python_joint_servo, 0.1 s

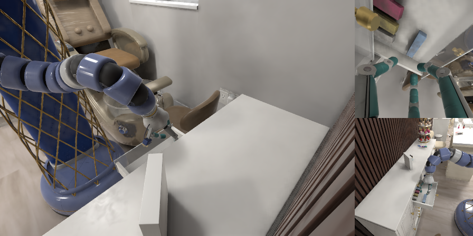R joints -4 9 -26 21 -25 -36 -161, 660 257 731, 0 41 -91, -100 0 0, 38, tips 0 -47 147, 15 8 146, -15 9 146. Torso joints 517. Camera 1078 -65 1217, -58 53 -62, 69 72 -4
arm.servo_j([-0.068, 0.164, -0.456, 0.361, -0.430, -0.624, -2.812])
arm.gripper.move(0.038)
arm.move_thumb(0.000, -0.047, 0.147)
arm.move_index(0.015, 0.008, 0.146)
arm.move_middle(-0.015, 0.009, 0.146)
torso.move(0.517)

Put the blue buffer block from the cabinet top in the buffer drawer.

arm.servo_j([-0.097, 0.176, -0.461, 0.379, -0.449, -0.655, -2.805])
arm.move_thumb(0.000, -0.047, 0.146)
arm.move_middle(-0.015, 0.008, 0.146)
